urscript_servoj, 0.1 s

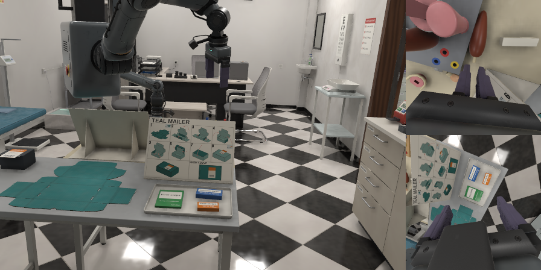R joints 5 126 14 124 -66 42 140, 374 -359 516, 12 19 -97, 2 -98 -19, 94. L joints 47 62 -70 89 -71 -18 -91, 425 419 81, 0 0 -100, -36 -93 0, 16. Torso joints 557. Base. Camera -242 -1469 681, 44 85 -28, 89 -45 4
servoj([0.0827, 2.1948, 0.2376, 2.1576, -1.1483, 0.7371, 2.4402]) # right
rq_move(0) # right
servoj([0.8271, 1.0881, -1.2218, 1.5541, -1.2308, -0.3160, -1.5856]) # left
rq_move(211) # left
set_torso([0.557])
set_base([0.000, 0.000, 0.0000])

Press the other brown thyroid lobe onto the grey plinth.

servoj([0.8182, 1.0794, -1.2264, 1.5385, -1.2148, -0.3188, -1.5966]) # left
